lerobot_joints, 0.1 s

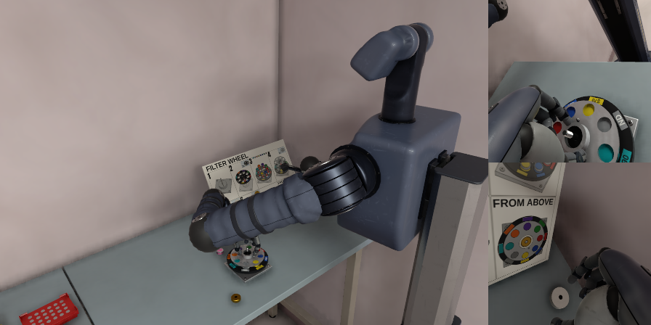R joints 8 11 -11 106 -24 -102 71, 475 -305 89, 0 0 -100, 39 -92 0, 32, tips 15 15 124, 15 79 125, 6 43 74, -10 40 66, -21 39 59. L joints 56 26 -80 73 100 -80 -100, 451 90 65, -1 0 -100, 75 66 -1, 21, tips 15 -22 124, 15 -71 126, 7 -45 62, -10 -42 56, -22 -42 51. Torso joints 860. Camera -285 844 891, 63 -65 -42, -72 -69 -3
{"right_j1.pos": 7.7, "right_j2.pos": 11.2, "right_j3.pos": -11.0, "right_j4.pos": 106.1, "right_j5.pos": -24.2, "right_j6.pos": -102.0, "right_j7.pos": 70.7, "right_grip.pos": 33, "right_thumb_x.pos": 15.5, "right_thumb_y.pos": 14.7, "right_thumb_z.pos": 124.5, "right_index_x.pos": 15.3, "right_index_y.pos": 79.4, "right_index_z.pos": 125.4, "right_middle_x.pos": 6.4, "right_middle_y.pos": 43.5, "right_middle_z.pos": 73.9, "right_ring_x.pos": -9.7, "right_ring_y.pos": 40.5, "right_ring_z.pos": 66.3, "right_little_x.pos": -21.1, "right_little_y.pos": 39.3, "right_little_z.pos": 59.2, "left_j1.pos": 56.1, "left_j2.pos": 26.3, "left_j3.pos": -79.8, "left_j4.pos": 72.6, "left_j5.pos": 100.5, "left_j6.pos": -80.3, "left_j7.pos": -99.6, "left_grip.pos": 22, "left_thumb_x.pos": 14.6, "left_thumb_y.pos": -22.1, "left_thumb_z.pos": 124.4, "left_index_x.pos": 14.8, "left_index_y.pos": -70.8, "left_index_z.pos": 125.5, "left_middle_x.pos": 6.5, "left_middle_y.pos": -45.0, "left_middle_z.pos": 62.4, "left_ring_x.pos": -10.3, "left_ring_y.pos": -42.1, "left_ring_z.pos": 56.4, "left_little_x.pos": -21.7, "left_little_y.pos": -41.6, "left_little_z.pos": 51.5, "t1.pos": 859.6}

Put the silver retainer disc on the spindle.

{"right_j1.pos": 7.7, "right_j2.pos": 11.1, "right_j3.pos": -11.1, "right_j4.pos": 106.1, "right_j5.pos": -24.2, "right_j6.pos": -102.0, "right_j7.pos": 70.7, "right_grip.pos": 33, "right_thumb_x.pos": 15.5, "right_thumb_y.pos": 14.7, "right_thumb_z.pos": 124.5, "right_index_x.pos": 15.3, "right_index_y.pos": 79.5, "right_index_z.pos": 125.4, "right_middle_x.pos": 6.4, "right_middle_y.pos": 43.7, "right_middle_z.pos": 73.3, "right_ring_x.pos": -9.8, "right_ring_y.pos": 40.6, "right_ring_z.pos": 65.5, "right_little_x.pos": -21.7, "right_little_y.pos": 39.5, "right_little_z.pos": 59.1, "left_j1.pos": 55.7, "left_j2.pos": 26.7, "left_j3.pos": -79.5, "left_j4.pos": 72.9, "left_j5.pos": 100.4, "left_j6.pos": -79.5, "left_j7.pos": -98.5, "left_grip.pos": 7, "left_thumb_x.pos": 14.6, "left_thumb_y.pos": -25.1, "left_thumb_z.pos": 123.4, "left_index_x.pos": 14.8, "left_index_y.pos": -67.8, "left_index_z.pos": 124.5, "left_middle_x.pos": 6.5, "left_middle_y.pos": -44.5, "left_middle_z.pos": 63.1, "left_ring_x.pos": -10.3, "left_ring_y.pos": -43.1, "left_ring_z.pos": 56.4, "left_little_x.pos": -21.1, "left_little_y.pos": -41.1, "left_little_z.pos": 51.7, "t1.pos": 859.5}
